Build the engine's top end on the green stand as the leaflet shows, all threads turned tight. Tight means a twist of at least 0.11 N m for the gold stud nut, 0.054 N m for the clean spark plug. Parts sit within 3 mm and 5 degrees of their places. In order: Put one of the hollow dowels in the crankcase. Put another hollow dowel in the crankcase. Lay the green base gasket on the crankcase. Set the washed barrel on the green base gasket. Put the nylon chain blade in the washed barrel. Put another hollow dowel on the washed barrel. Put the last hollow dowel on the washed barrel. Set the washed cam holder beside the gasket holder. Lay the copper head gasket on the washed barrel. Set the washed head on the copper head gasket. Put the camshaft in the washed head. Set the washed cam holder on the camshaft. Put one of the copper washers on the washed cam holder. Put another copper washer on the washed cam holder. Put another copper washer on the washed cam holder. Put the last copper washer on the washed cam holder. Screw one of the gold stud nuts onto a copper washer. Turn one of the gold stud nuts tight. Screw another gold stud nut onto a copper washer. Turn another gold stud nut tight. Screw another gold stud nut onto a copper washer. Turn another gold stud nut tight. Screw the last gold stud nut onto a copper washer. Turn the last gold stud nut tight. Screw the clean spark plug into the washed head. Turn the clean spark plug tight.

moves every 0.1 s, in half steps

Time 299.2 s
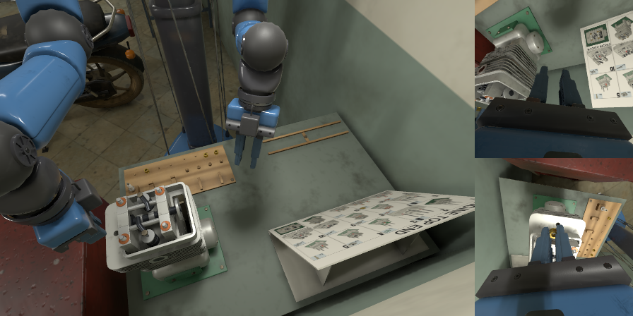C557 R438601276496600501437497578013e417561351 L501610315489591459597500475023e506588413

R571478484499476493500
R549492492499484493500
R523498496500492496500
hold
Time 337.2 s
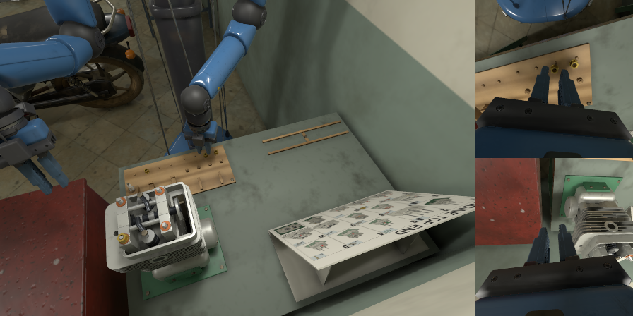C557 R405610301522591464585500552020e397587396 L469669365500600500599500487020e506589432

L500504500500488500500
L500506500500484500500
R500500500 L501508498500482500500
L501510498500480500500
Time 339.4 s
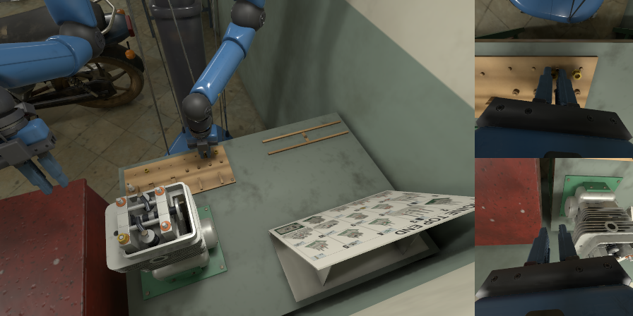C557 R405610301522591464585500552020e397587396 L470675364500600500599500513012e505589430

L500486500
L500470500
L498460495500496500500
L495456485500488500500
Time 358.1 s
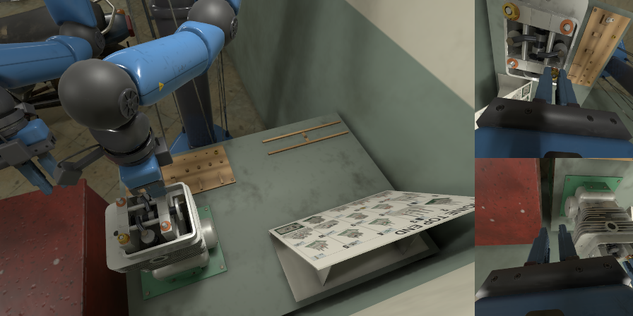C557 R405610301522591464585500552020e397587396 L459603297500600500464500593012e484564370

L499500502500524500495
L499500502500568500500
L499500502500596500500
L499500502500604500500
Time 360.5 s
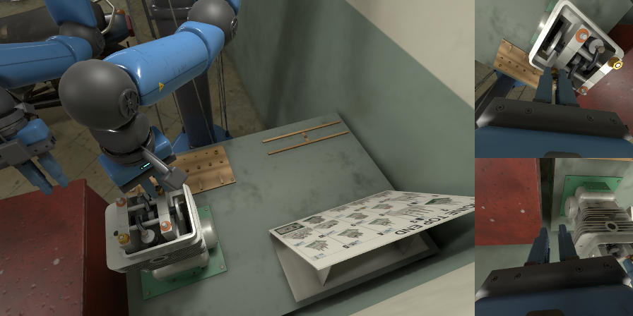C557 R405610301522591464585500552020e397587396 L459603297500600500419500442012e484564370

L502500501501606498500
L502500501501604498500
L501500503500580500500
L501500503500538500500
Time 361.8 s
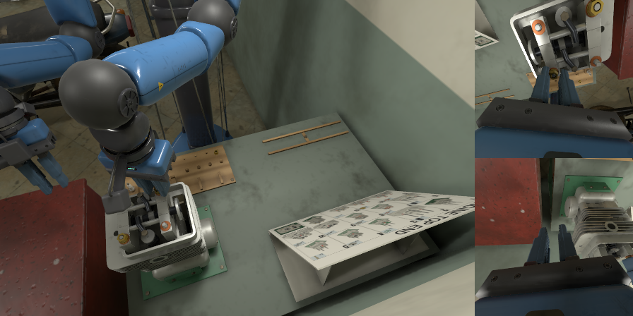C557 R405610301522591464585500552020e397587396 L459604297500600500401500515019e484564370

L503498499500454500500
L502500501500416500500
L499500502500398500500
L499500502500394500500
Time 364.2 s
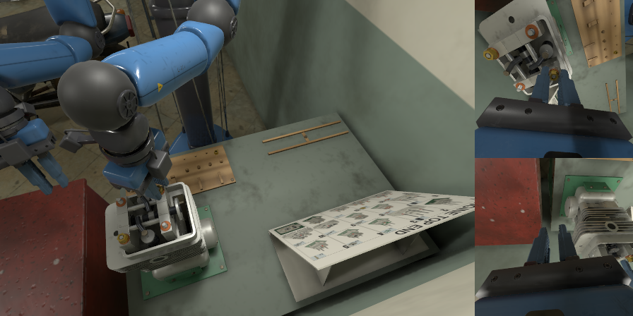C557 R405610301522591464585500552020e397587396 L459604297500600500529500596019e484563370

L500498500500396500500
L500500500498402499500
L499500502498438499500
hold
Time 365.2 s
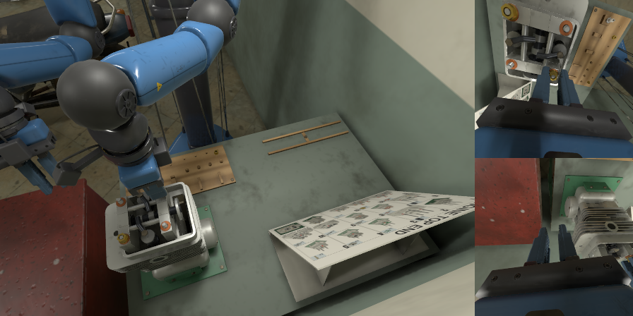C557 R405610301522591464585500552020e397587396 L459604297501600500463501593012e484564370

hold
hold
L499498502500524500495
L499498502500568500500
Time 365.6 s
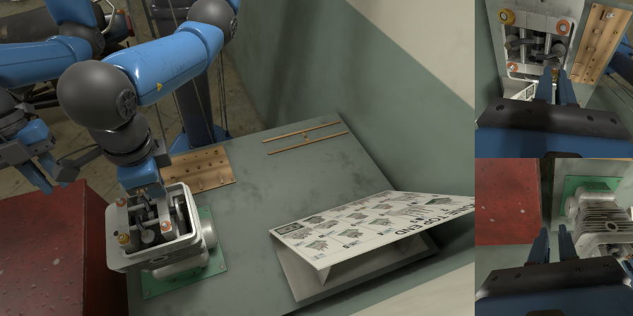C557 R405610301522591464585500552020e397587396 L459604297501600500478501597012e484564370

L499498502502596501500
L499498502502602501500
L500498500500604500500
L500498500500606500500
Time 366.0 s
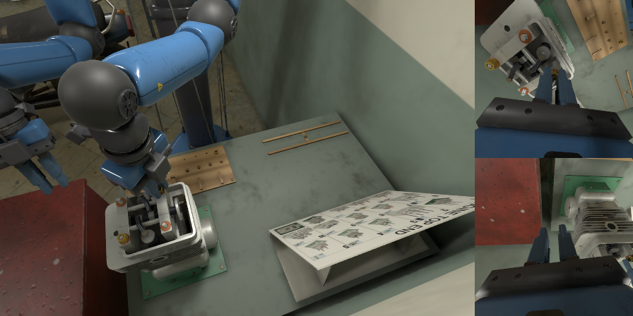C557 R405610301522591464585500552020e397587396 L459604297500600500554500584012e484564370

L500498500500606500500
L500498500500604500500
L500500500500604500500
L500500500500604500500
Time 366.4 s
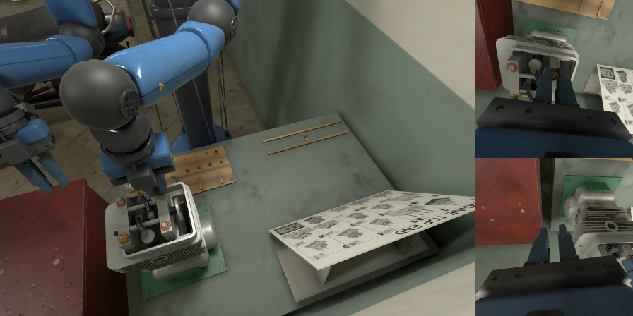C557 R405610301522591464585500552020e397587396 L459604297500600500598500520012e484564370

L498500499500604500500
L498500499501606498500
L498500499501606498500
L498500499500604500500
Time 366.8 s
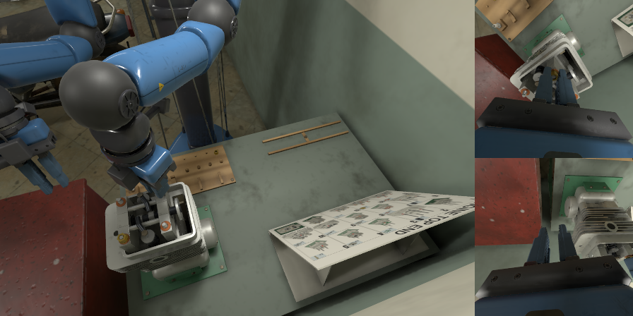C557 R405610301522591464585500552020e397587396 L459604297500600500587500451012e484564370

L498500499500604500500
L498500499500606500500
L497500501500606500500
L497500501500606500500
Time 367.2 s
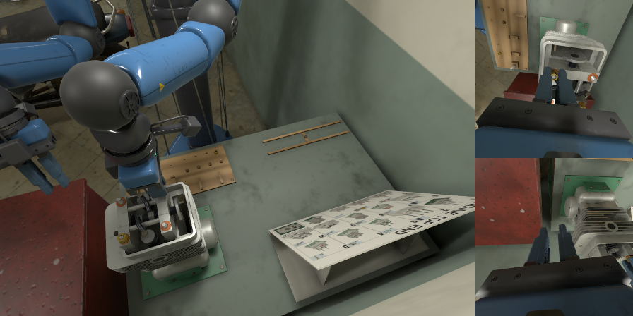C557 R405610301522591464585500552020e397587396 L459604297500600500516500401012e484564370

L497500501500606500500
L497500501500604500500
L497500501500604500500
L497500503500606500500
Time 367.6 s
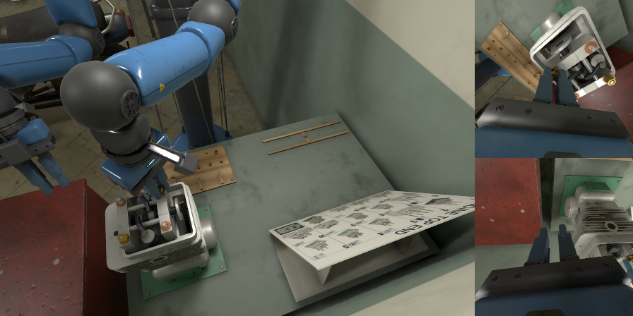C557 R405610301522591464585500552020e397587396 L459604297500600500439500420012e484564370

L497500503500606500500
L497500503501604498500
L497500503501604498500
L497500503502606501500
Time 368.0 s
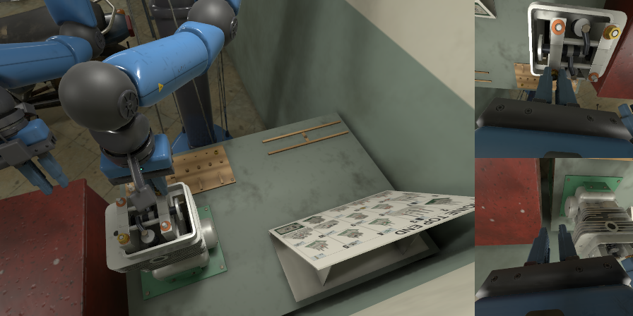C557 R405610301522591464585500552020e397587396 L459604296501600499401500488012e484564370

L498500504502582501500
L498500504500538500500
hold
hold
L498500504500500500510
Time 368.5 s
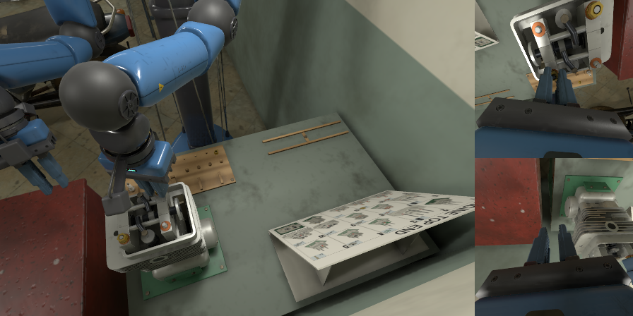C557 R405610301522591464585500552020e397587396 L459604296500600499401500516012e484564370

L498500504502500501507
hold
hold
L500498500500492500500
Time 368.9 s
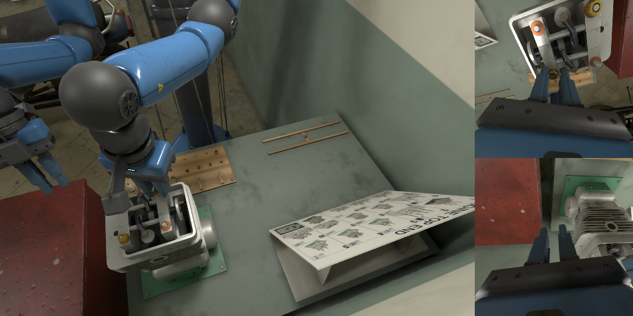C557 R405610301522591464585500552020e397587396 L459604297500600500401500516019e484564370

L500500500500454500500
L500500500500414500500
L500500500500398500500
L500498500500396500500
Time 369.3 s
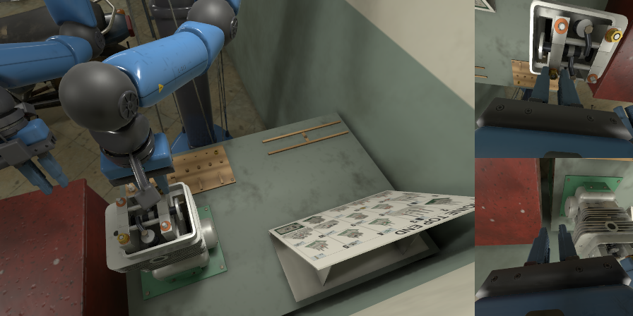C557 R405610301522591464585500552020e397587396 L459604297500600500407500463019e484564370

L500498500500396500500
L500500500500396500500
L502500501500396500500
L502500501500396500500
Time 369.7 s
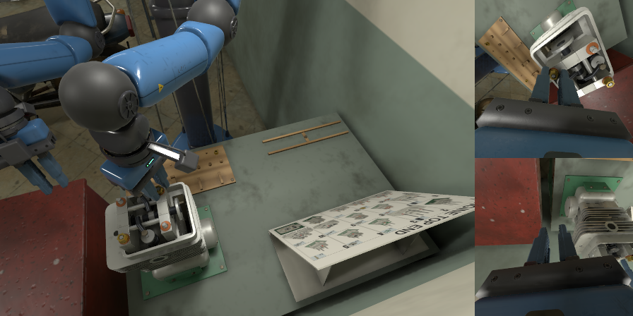C557 R405610301522591464585500552020e397587396 L459604297500600500453500412019e484564370

L500500500500394500500
L500500500500394500500
L500498500500396500500
L500498500500396500500
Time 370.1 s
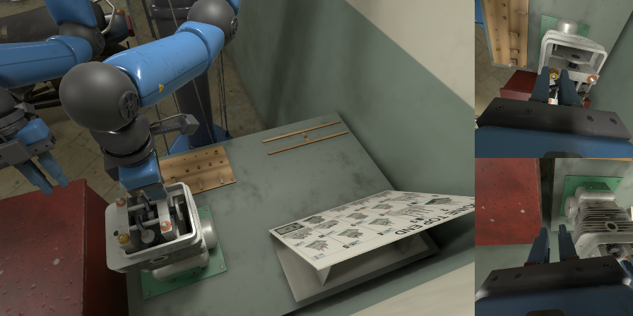C557 R405610301522591464585500552020e397587396 L459604297500600500541500409019e484564370

L500500500500396500500
L499500502500396500500
L499498502500394500500
L500500500500394500500
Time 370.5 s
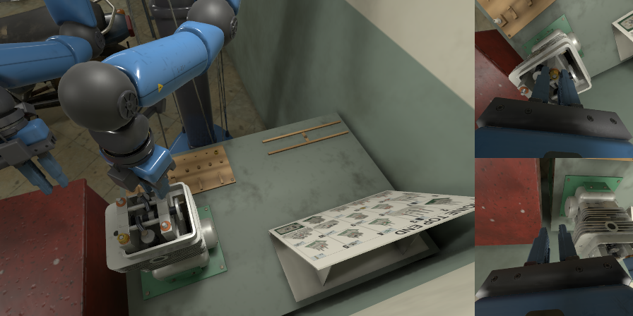C557 R405610301522591464585500552020e397587396 L459604297500600500590500457019e484564370

L500500500500396500500
L500498500500396500500
L500498500500394500500
L502500501500396500500
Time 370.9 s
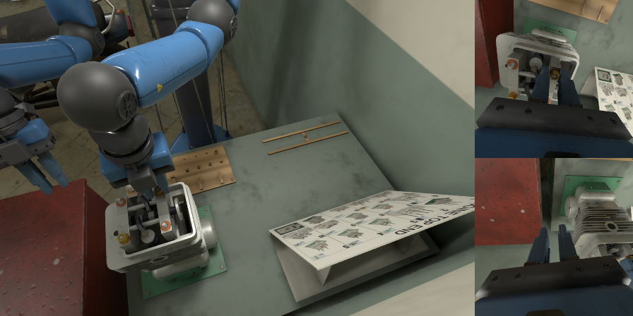C557 R405610301522591464585500552020e397587396 L459604297500600500589499545019e484563370

L502500501497396501500
L500500500497394501500
L500500500500396500500
L500498500500396500500
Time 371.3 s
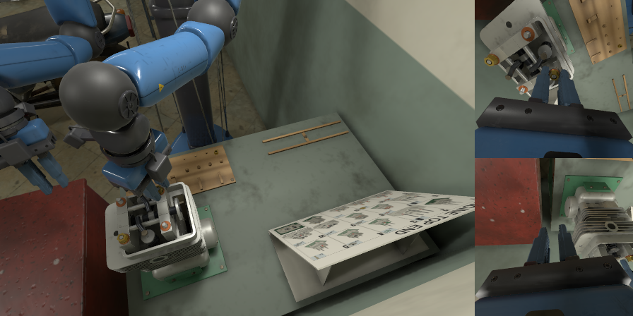C557 R405610301522591464585500552020e397587396 L459604297500600500530500595019e484564370

L500498500500396500500
L500500500500402500500
L500500500500440500500
L500500500500480500500
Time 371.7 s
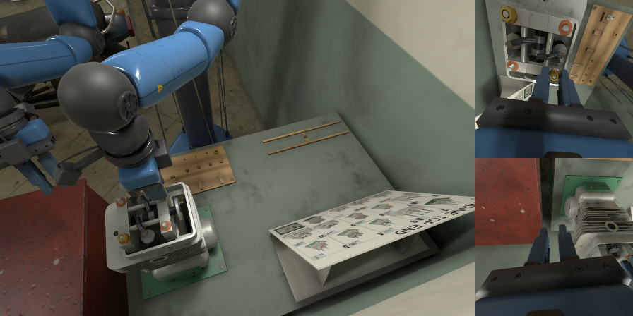C557 R405610301522591464585500552020e397587396 L459604296501600500465500594019e484563370

hold
hold
L499498502500500500489
hold
hold
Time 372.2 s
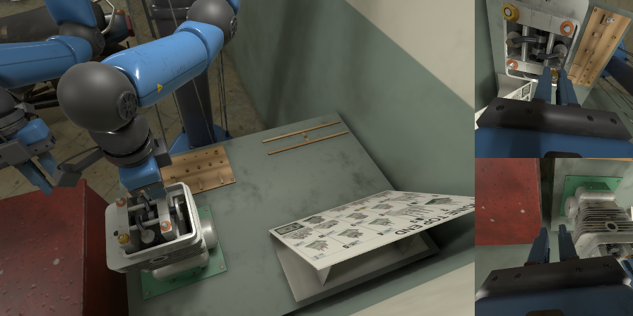C557 R405610301522591464585500552020e397587396 L459604297501600500464500593012e484563370

hold
L500500500500508500500
L500500500500544500500
L500500500500584500495
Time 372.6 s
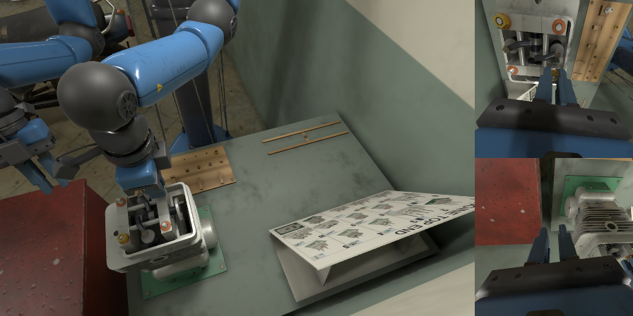C557 R405610301522591464585500552020e397587396 L459604297501600500478500598012e484563370

L501500498500600500500
L501500498500604500500
L501500498500604500500
L501500498500602500500
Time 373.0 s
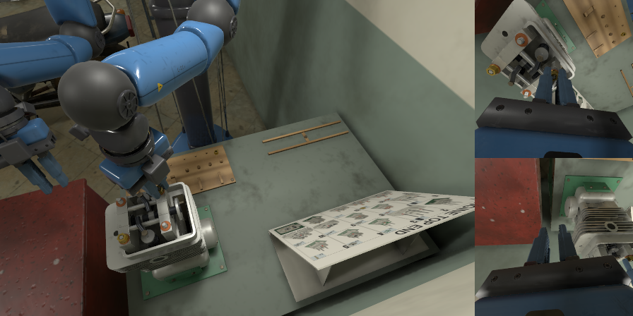C557 R405610302522591464585500552020e397587396 L459604297500600500561500579012e484563370

L501500498500602500500
L501500498500604500500
L501500498500604500500
L499500497500604500500
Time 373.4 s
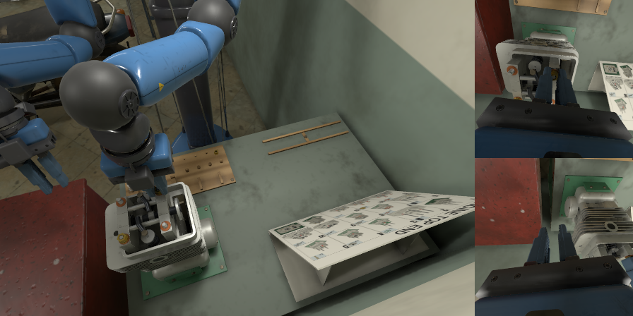C557 R405610301522591464585500552020e397587396 L459604297500600500599500512012e484564370

L499500497500604500500
L499500497500602500500
L499500497500604500500
L499500497500604500500
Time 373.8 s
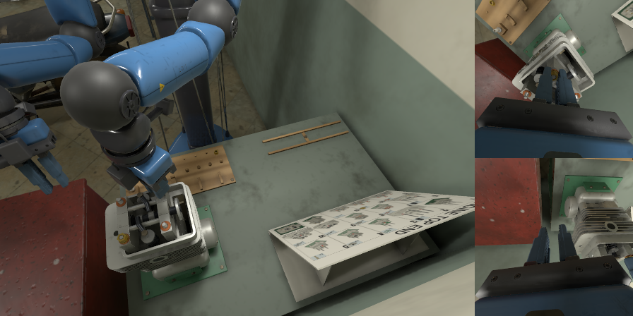C557 R405610301522591464585500552020e397587396 L459604297500600500578500437012e484564370

L499500497500604500500
L499500497500604500500
L497500497500602500500
L496500498500604500500
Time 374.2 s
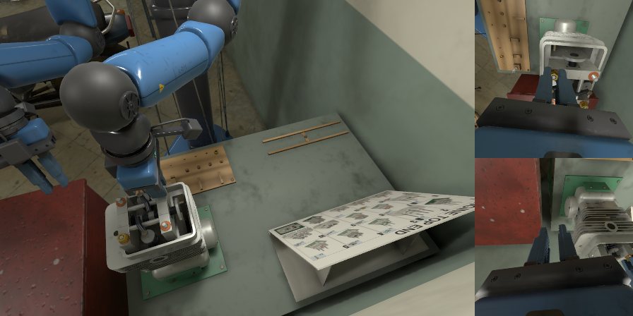C557 R405610301522591464585500552020e397587396 L459604297500600500510500401012e484563370

L496500498500604500500
L498500499500604500500
L498500499500604500500
L498500499500604500500
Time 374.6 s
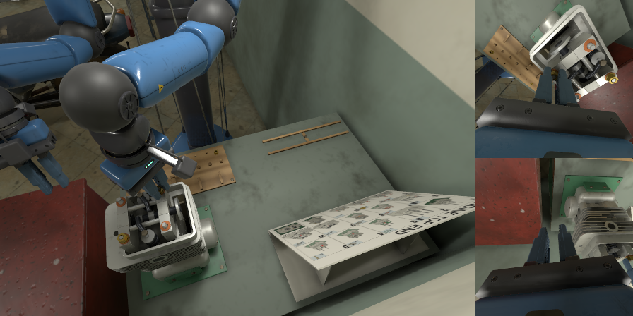C557 R405610301522591464585500552020e397587396 L459604297501600500436501423012e484563370

L498500499500604500500
L498500499500604500500
L498500499500604500500
L498500499500598500500
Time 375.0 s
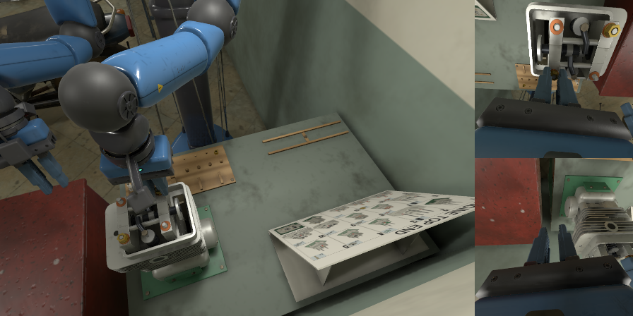C557 R405610301522591464585500552020e397587396 L459604296501600500400501491014e484563370

L498500499500562500500
hold
L499500502
hold
L499500502502500501510
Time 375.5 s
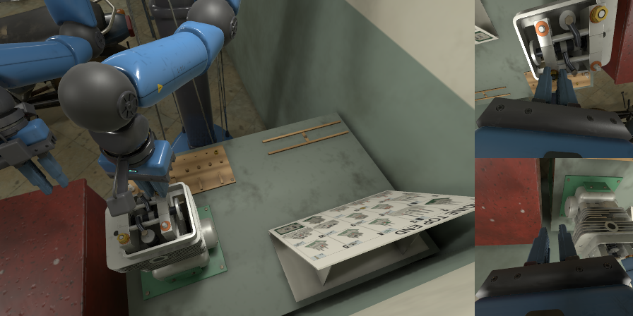C557 R405610301522591464585500552020e397587396 L459604296501600500400501509014e484564370

L499500502502500501506
hold
hold
hold
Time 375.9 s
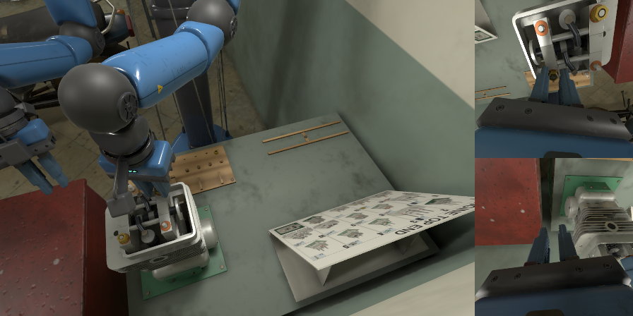C557 R405610301522591464585500552020e397587396 L459604297501600500400501509020e484563370

hold
L500500500499492502500
L500498500499456502500
L502496501500416500500
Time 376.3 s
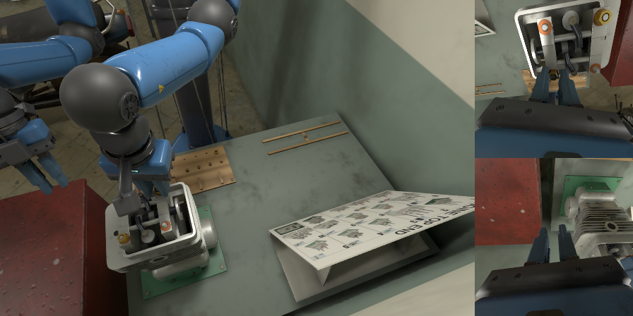C557 R405610301522591464585500552020e397587396 L459604297500600500400500502020e484564370

L500494500500400500500
L500494500500398500500
L500494500500396500500
L500496500500394500500
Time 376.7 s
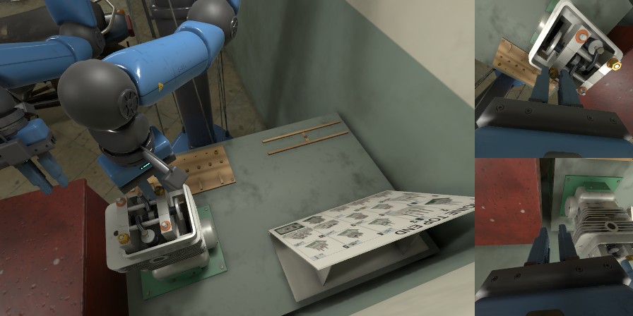C557 R405610301522591464585500552020e397587396 L459603296500600500434500425020e484563370

L500496500500396500500
L500494500500398500500
L500494500500396500500
L499494502500396500500
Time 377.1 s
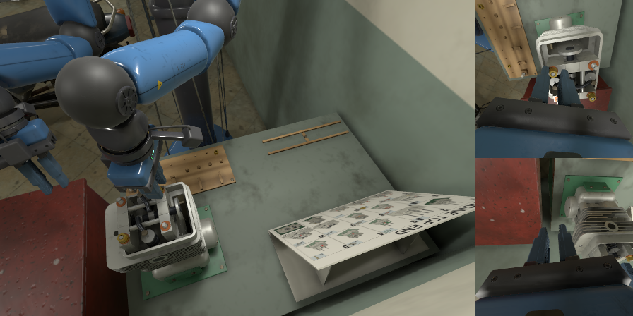C557 R405610301522591464585500552020e397587396 L459602296500600500497500400020e484563370

L499494502500396500500
L500496500500396500500
L500496500500396500500
L502496501500404500500
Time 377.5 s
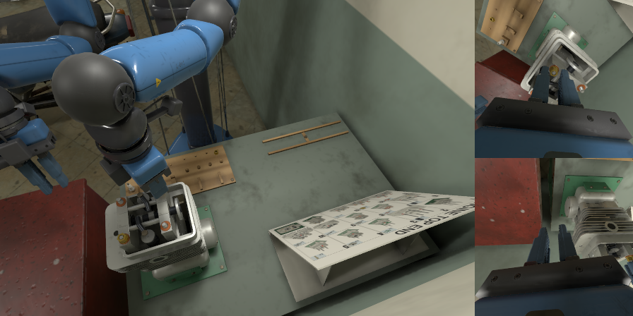C557 R405610301522591464585500552020e397587396 L459601297500600500576500436020e484563370

L500496500500440500500
L500498500
hold
L500500500500500500500
hold
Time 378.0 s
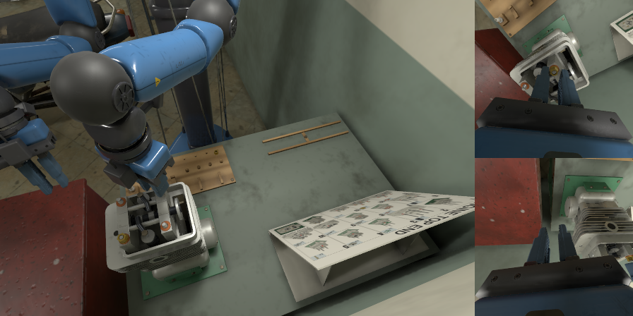C557 R405610301522591464585500552020e397587396 L459601296500600500591500458020e484563369

R501502503 L502498501
R504512510501496503500 L506488502497500501500
R508524523505490504500 L512480503495498502500
R514546540508482507500 L529482503490496503500
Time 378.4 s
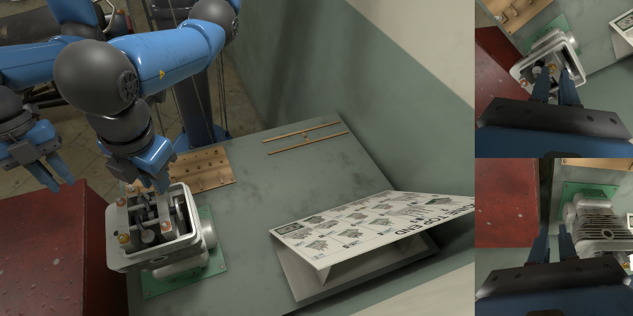C557 R406614305522592467582501557020e397588398 L461598297499600497591499459020e485564370

R519564555508474512500 L545492505483496504500
R523572565509470515500 L561506510476492505500
R524572568509468515500 L573518512473490508500
R524576568511468515500 L577530518473490508500
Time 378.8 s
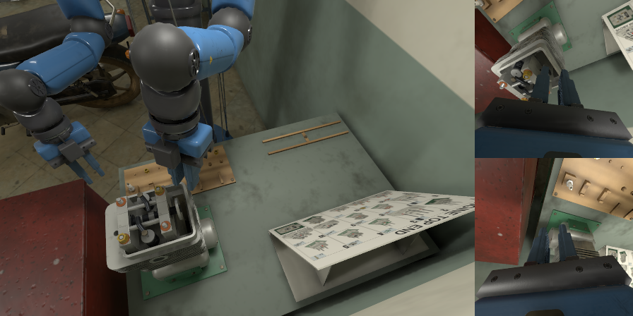C557 R411631319518596479567504574020e398589409 L475600299495598478594497465020e493574381

R522576567512468513500 L578538525475490509500
R521578565512468513500 L578538536481490510500
R519578564509470515500 L574532545486492507500
R519580564509470515500 L570524550489494506500
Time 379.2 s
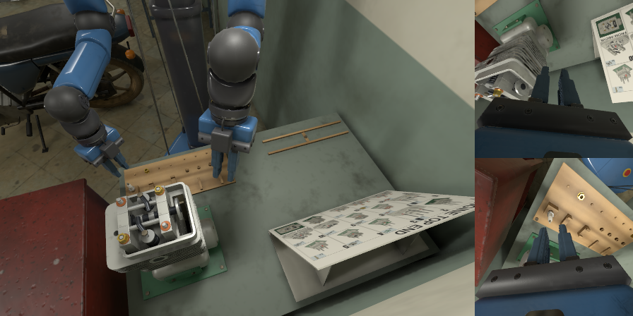C557 R416649334510599490546504589020e398589418 L492608308491593465596499472020e502584399

R520580562510468513500 L566518551491494505500
R521578560510470513500 L549512539492496503500
R519574555510472513500 L531506525495496502500
R514558540507478509500 L514504512497498501500
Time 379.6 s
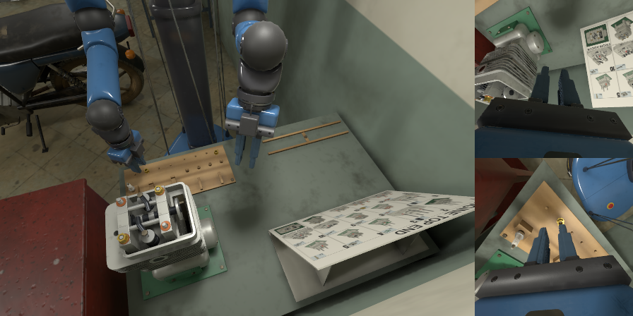C557 R419664345502600498527501596020e396589421 L501610315489591460597500475020e506588412

R507536525505488504500
R504516510502494501500
hold
R500500500500500500500
hold
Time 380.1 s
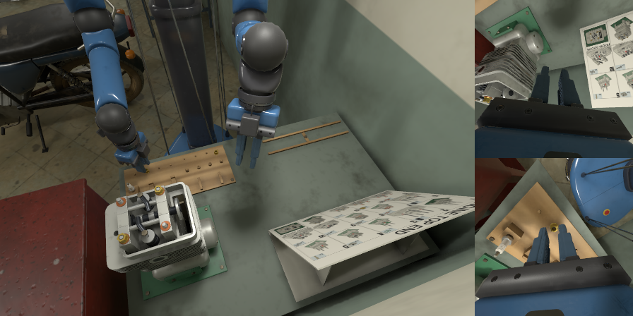C557 R421669348500600500521500598020e396589422 L502610315489591459597500475020e506588413

L500498500
R502506501
R503516499
R503522499
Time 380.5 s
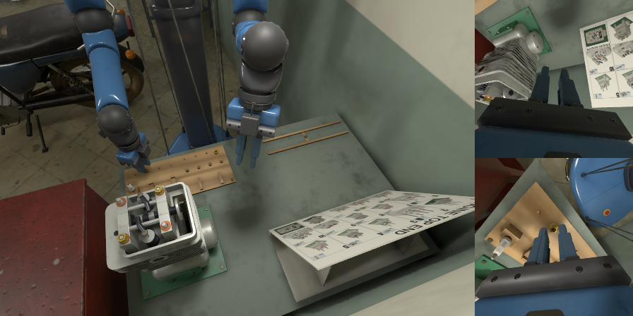C557 R421671349500600500521500598020e396589421 L502610315489591459597500475020e506588413

R502522501
R502518501
R500512500
R500506500
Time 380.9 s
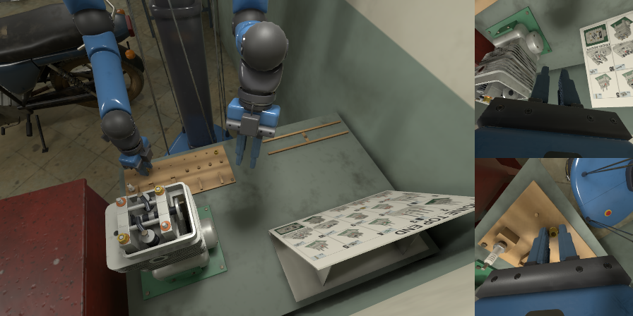C557 R421675348500600500521500598020e397589419 L502610315489591459597500475020e506588413

hold
hold
R500500500500500500488
hold
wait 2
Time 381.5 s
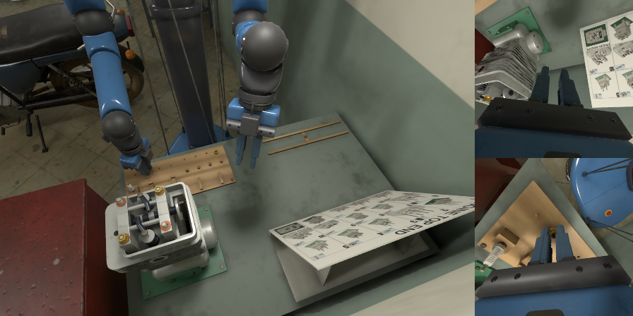C557 R421675348500600500521500598013e397589419 L502610315489591459597500475020e506588413

hold
hold
R499500502500500500495
hold
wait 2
